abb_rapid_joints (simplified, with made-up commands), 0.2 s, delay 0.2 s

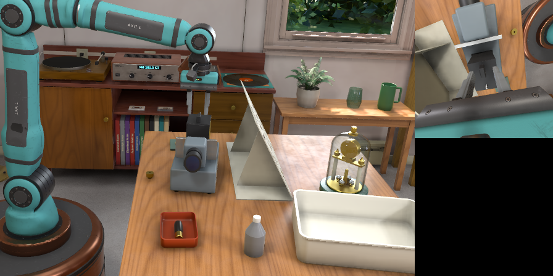R joints -14 -2 101 0 81 -93, 620 134 219, 0 0 -100, -96 -29 0, 41. Camera 1094 -1246 725, -28 88 -38, 95 32 5
MoveAbsJ [-13.5,-2.1,101.1,-0.1,80.8,-93.1], v10, fine, tool0;
g_MoveTo 40.9;

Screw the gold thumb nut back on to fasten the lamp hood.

MoveAbsJ [-8.8,-10.0,109.3,-0.1,80.6,-124.7], v300, fine, tool0;
g_MoveTo 42.9;
